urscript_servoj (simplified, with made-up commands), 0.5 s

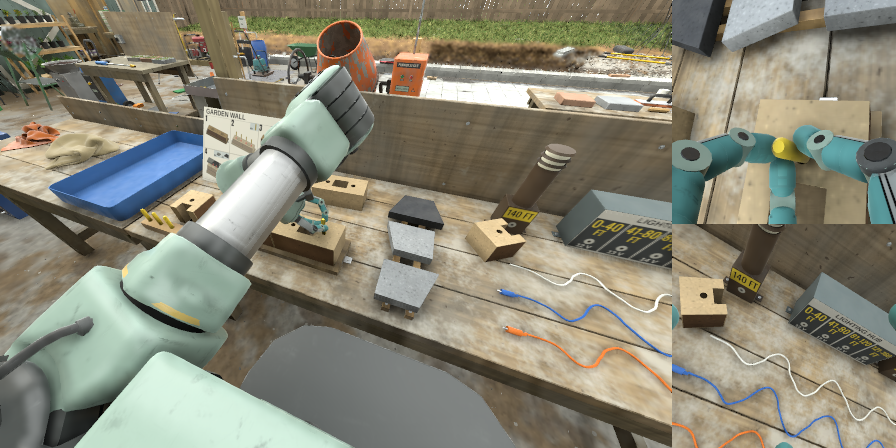R joints 114 80 -80 119 -131 93 -77, 505 -421 1185, 79 0 -62, 0 -100 0, 142, tips 0 -82 147, 71 41 147, -71 41 147. L joints 110 -15 128 114 65 117 75, 503 219 933, 37 -63 -69, -86 -51 1, 11, tips 0 16 147, 9 -7 141, -11 -7 144. Torso joints 330. Base. Head 21 44. Camera 102 27 1367, 66 25 -70, 35 -94 0
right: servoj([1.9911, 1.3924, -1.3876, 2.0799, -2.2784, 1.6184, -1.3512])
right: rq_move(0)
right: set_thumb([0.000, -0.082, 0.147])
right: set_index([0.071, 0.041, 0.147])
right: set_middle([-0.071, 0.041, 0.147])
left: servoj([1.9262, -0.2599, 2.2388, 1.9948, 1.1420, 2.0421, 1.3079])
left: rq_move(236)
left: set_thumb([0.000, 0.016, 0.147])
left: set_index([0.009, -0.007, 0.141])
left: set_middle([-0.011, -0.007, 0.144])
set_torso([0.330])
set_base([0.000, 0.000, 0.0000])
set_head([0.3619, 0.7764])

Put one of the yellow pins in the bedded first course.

left: servoj([1.8809, -0.2541, 2.2481, 1.9823, 1.1791, 2.0403, 1.2893])
left: rq_move(254)
left: set_thumb([0.000, 0.012, 0.145])
left: set_index([0.007, -0.004, 0.140])
left: set_middle([-0.009, -0.005, 0.142])
set_base([0.000, 0.000, -0.0001])
